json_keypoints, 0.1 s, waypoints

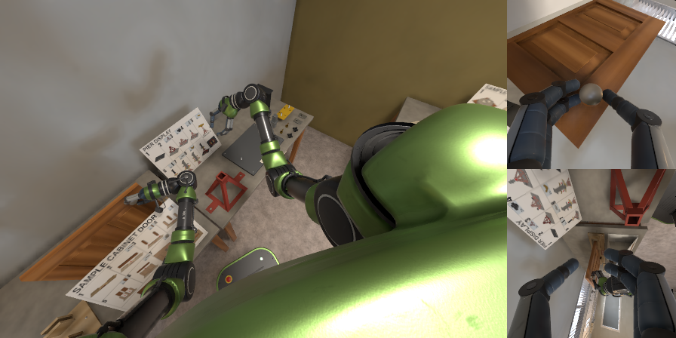R 676 -161 372, -1 63 -77, -91 -33 -26, 36, tips 0 -27 146, 12 26 146, -12 26 147. L 553 271 286, 29 84 -45, -24 52 82, 29, tips 0 23 145, 12 -25 147, -12 -21 147. Base. Camera 95 -34 960, 45 -25 -86, -48 -88 0
{"right": {"points": [676.8, -237.0, 464.8, 701.4, -151.7, 379.4, 650.7, -170.3, 364.5], "thumb": [0.0, -27.2, 145.8], "index": [11.5, 25.9, 146.3], "middle": [-11.5, 25.9, 146.7]}, "left": {"points": [518.2, 169.3, 339.8, 547.5, 283.2, 305.7, 559.1, 257.8, 265.6], "thumb": [0.0, 23.2, 145.3], "index": [11.5, -24.6, 146.6], "middle": [-11.5, -20.9, 146.7]}, "base": [0.0, 0.0, 0.000]}

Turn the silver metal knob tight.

{"right": {"points": [678.4, -236.2, 465.5, 700.9, -151.6, 378.9, 651.2, -170.2, 365.2], "thumb": [0.0, -27.2, 145.9], "index": [11.5, 26.4, 146.2], "middle": [-11.5, 26.4, 146.6]}, "left": {"points": [486.7, 237.0, 380.0, 539.1, 300.1, 287.9, 562.5, 248.3, 283.4], "thumb": [0.0, 28.7, 145.3], "index": [11.5, -27.3, 146.6], "middle": [-11.5, -27.1, 146.7]}, "base": [0.1, -0.3, 0.000]}
